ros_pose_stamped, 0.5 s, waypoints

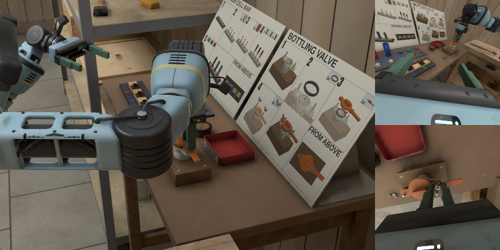R 538 -117 99, 0 -2 -100, 0 -100 2, 21. L 389 335 156, 63 -76 -15, -77 -64 1, 110. Base. Camera 227 -1070 691, 27 83 -48, 95 -32 -2
right_pose: {position: {x: 0.5384, y: -0.1167, z: 0.0988}, orientation: {x: 1.000, y: 0.000, z: 0.000, w: 0.009}}
right_gripper: {position: 0.0207}
left_pose: {position: {x: 0.3895, y: 0.3346, z: 0.1558}, orientation: {x: 0.687, y: -0.320, z: 0.588, w: 0.283}}
left_gripper: {position: 0.1100}
base: {forward: 0.0000, left: 0.0000, turn_left: 0.000}

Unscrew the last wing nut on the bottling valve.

right_pose: {position: {x: 0.5354, y: -0.1269, z: 0.1170}, orientation: {x: 1.000, y: 0.000, z: 0.000, w: 0.005}}
right_gripper: {position: 0.0297}
base: {forward: 0.0000, left: 0.0001, turn_left: 0.000}
